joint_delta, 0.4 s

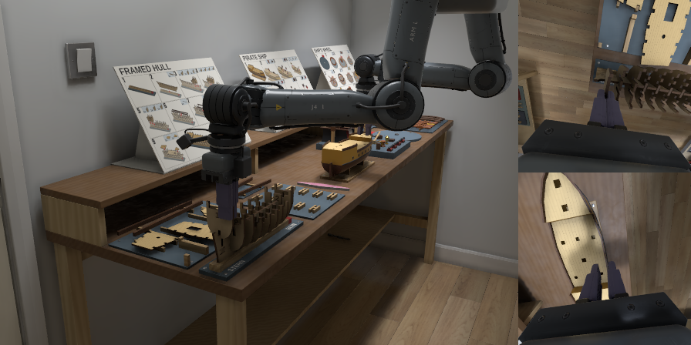R joints -22 -3 6 120 -2 -98 -94, 302 -271 942, 0 1 -100, -100 1 0, 16. L joints -3 9 31 94 62 -101 87, 297 538 930, 2 0 -100, -2 -100 0, 4. Torso joints 774. Base. Camera -215 1296 1277, 48 -83 -28, -86 -50 -1

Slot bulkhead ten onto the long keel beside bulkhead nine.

L523472530472494542471496 B500500500
